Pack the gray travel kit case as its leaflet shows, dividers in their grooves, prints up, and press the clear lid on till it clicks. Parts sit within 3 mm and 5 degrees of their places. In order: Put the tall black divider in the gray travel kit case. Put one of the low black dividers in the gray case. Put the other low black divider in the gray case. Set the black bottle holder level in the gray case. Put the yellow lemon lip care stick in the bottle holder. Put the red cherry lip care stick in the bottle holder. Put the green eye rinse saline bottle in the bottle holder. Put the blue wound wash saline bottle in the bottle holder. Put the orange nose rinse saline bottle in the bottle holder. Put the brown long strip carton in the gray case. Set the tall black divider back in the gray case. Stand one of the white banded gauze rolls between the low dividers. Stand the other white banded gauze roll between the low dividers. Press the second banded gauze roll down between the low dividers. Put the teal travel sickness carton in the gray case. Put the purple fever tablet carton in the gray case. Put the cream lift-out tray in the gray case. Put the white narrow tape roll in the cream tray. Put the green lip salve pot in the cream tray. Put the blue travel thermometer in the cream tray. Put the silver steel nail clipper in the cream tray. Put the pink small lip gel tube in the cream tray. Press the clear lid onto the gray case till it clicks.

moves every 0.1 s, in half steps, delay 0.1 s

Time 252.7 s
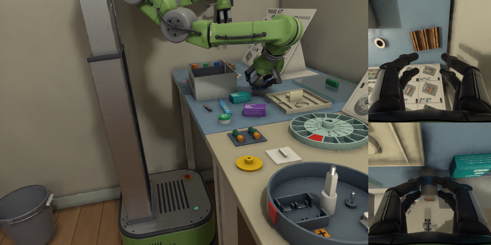C524 R561575477491576564401500486011t518485644i518512642m482524646r482474646e495518464 L551539603500600499495501600045t519530647i518470646m482469646r482531647e483498575

R498494499
R498476499m500497500r500505500
R497454501r500506499
R497442501m500495499r500506499
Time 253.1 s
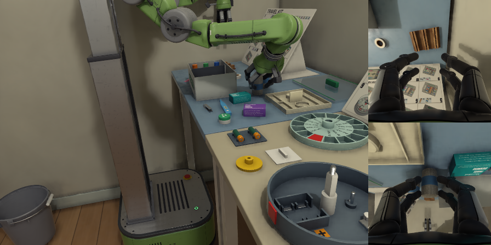C524 R561573477491576564401500486029t518477647i518522646m482526647r482474647e495517464 L551539603500600499495501600045t519530647i518470646m482469646r482531647e483498575

R499438502r500506499
R500436500m500494499r500506499
R498438499m500493498
R498438499r500507498
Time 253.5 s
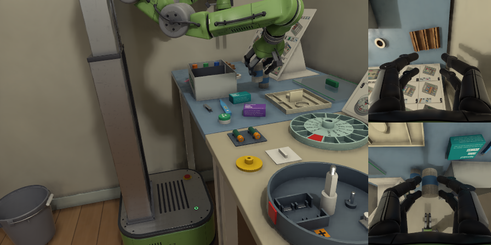C524 R561560477492577564401500487029t518477647i518522646m482526647r482475647e494513464 L551539603500600499495501600045t519530647i518470646m482469646r482531647e483498575

R501440503500498500500m500492498
R507452507494488498500m500492498r500508498
R514468511488474497500m500491498
R520484517482462495500
